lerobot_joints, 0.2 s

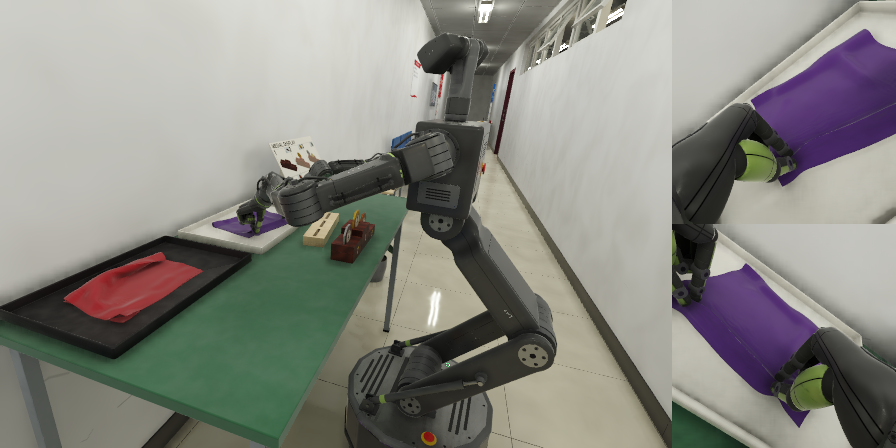R joints 63 22 -76 86 35 -58 59, 581 -3 802, 6 17 -98, 97 22 10, 0, tips 16 38 124, 16 53 126, 6 44 66, -9 40 59, -21 40 53. L joints 64 42 -77 91 42 -52 57, 595 167 802, 8 -15 -99, -99 6 -9, 0, tips 15 -39 126, 16 -53 126, 6 -44 66, -9 -40 59, -21 -40 53. Torso joints 358. Base. Camera -123 1083 1235, 39 -86 -33, -90 -43 6
{"right_j1.pos": 62.9, "right_j2.pos": 21.8, "right_j3.pos": -75.8, "right_j4.pos": 85.9, "right_j5.pos": 35.0, "right_j6.pos": -58.4, "right_j7.pos": 58.7, "right_grip.pos": 0, "right_thumb_x.pos": 15.6, "right_thumb_y.pos": 38.2, "right_thumb_z.pos": 124.5, "right_index_x.pos": 16.4, "right_index_y.pos": 52.6, "right_index_z.pos": 125.9, "right_middle_x.pos": 6.3, "right_middle_y.pos": 44.0, "right_middle_z.pos": 66.5, "right_ring_x.pos": -9.4, "right_ring_y.pos": 39.7, "right_ring_z.pos": 58.7, "right_little_x.pos": -21.1, "right_little_y.pos": 39.5, "right_little_z.pos": 53.3, "left_j1.pos": 63.8, "left_j2.pos": 42.4, "left_j3.pos": -76.5, "left_j4.pos": 91.2, "left_j5.pos": 41.9, "left_j6.pos": -51.9, "left_j7.pos": 57.1, "left_grip.pos": 0, "left_thumb_x.pos": 14.8, "left_thumb_y.pos": -38.9, "left_thumb_z.pos": 125.7, "left_index_x.pos": 16.3, "left_index_y.pos": -53.1, "left_index_z.pos": 126.0, "left_middle_x.pos": 6.3, "left_middle_y.pos": -44.1, "left_middle_z.pos": 66.1, "left_ring_x.pos": -9.4, "left_ring_y.pos": -40.1, "left_ring_z.pos": 58.7, "left_little_x.pos": -21.2, "left_little_y.pos": -39.8, "left_little_z.pos": 53.2, "t1.pos": 358.2, "forward.pos": 0.0, "left.pos": 0.0, "turn_left.pos": 0.0}

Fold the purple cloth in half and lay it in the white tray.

{"right_j1.pos": 62.9, "right_j2.pos": 21.7, "right_j3.pos": -75.8, "right_j4.pos": 85.7, "right_j5.pos": 35.1, "right_j6.pos": -58.5, "right_j7.pos": 58.6, "right_grip.pos": 1, "right_thumb_x.pos": 15.8, "right_thumb_y.pos": 50.7, "right_thumb_z.pos": 120.5, "right_index_x.pos": 18.5, "right_index_y.pos": 38.7, "right_index_z.pos": 121.3, "right_middle_x.pos": 6.3, "right_middle_y.pos": 44.0, "right_middle_z.pos": 63.5, "right_ring_x.pos": -9.4, "right_ring_y.pos": 40.7, "right_ring_z.pos": 57.1, "right_little_x.pos": -21.1, "right_little_y.pos": 40.4, "right_little_z.pos": 51.6, "left_j1.pos": 63.8, "left_j2.pos": 42.4, "left_j3.pos": -76.5, "left_j4.pos": 91.0, "left_j5.pos": 41.9, "left_j6.pos": -51.9, "left_j7.pos": 57.1, "left_grip.pos": 0, "left_thumb_x.pos": 16.1, "left_thumb_y.pos": -55.2, "left_thumb_z.pos": 120.4, "left_index_x.pos": 18.8, "left_index_y.pos": -38.4, "left_index_z.pos": 120.8, "left_middle_x.pos": 6.3, "left_middle_y.pos": -44.1, "left_middle_z.pos": 64.1, "left_ring_x.pos": -10.4, "left_ring_y.pos": -41.0, "left_ring_z.pos": 57.0, "left_little_x.pos": -21.1, "left_little_y.pos": -40.7, "left_little_z.pos": 51.9, "t1.pos": 358.0, "forward.pos": 0.0, "left.pos": 0.0, "turn_left.pos": 0.0}
